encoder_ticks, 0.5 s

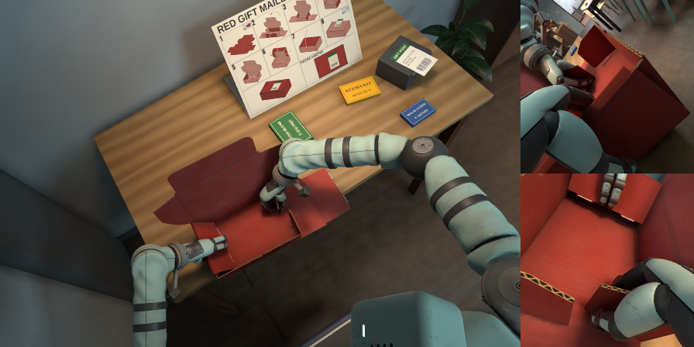R joints 79 35 -81 68 125 -59 -8, 530 -36 795, -31 -4 -95, 38 91 -16, 0, tips 13 34 103, 17 43 102, 3 45 102. L joints 41 42 -24 86 115 -90 -41, 514 176 814, 9 -13 -99, 2 99 -13, 54, tips 13 -10 104, 18 -76 105, 3 -78 105. Torso joints 216. Base. Camera 179 91 1811, 42 -13 -90, -51 -85 -12
2950,2449,1121,2826,3471,1373,1960,0,13,34,103,17,43,102,3,45,102,2517,2523,1769,3021,3354,1027,1579,54,13,-10,104,18,-76,105,3,-78,105,216,0,0,2048

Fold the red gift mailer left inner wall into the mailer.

2942,2445,1119,2816,3471,1370,1954,0,18,64,84,16,27,94,4,36,99,2407,2604,1778,3268,3158,1166,1989,61,13,-1,105,18,-76,106,3,-77,105,215,0,0,2048
